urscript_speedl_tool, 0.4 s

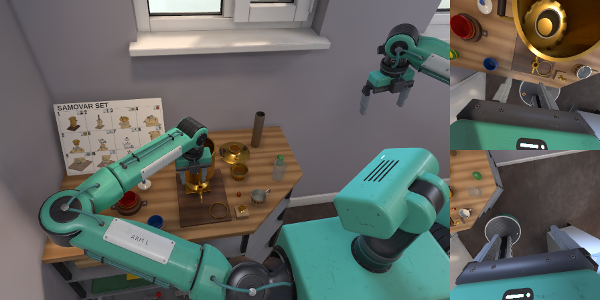R 514 516 734, 18 98 -1, 97 -18 17, 110. L -66 763 622, -1 100 1, 97 0 24, 57. Base. Camera 1786, 4 71 71, 100 -5 0

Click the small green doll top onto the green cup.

speedl(in_tool([0.000, 0.001, 0.000, 0.00, 0.00, 0.00]), a=5) # right
rq_move(0) # right
speedl(in_tool([0.072, 0.232, 0.005, -0.02, -0.01, 0.02]), a=5) # left
rq_move(123) # left
set_base([0.000, 0.000, 0.000])
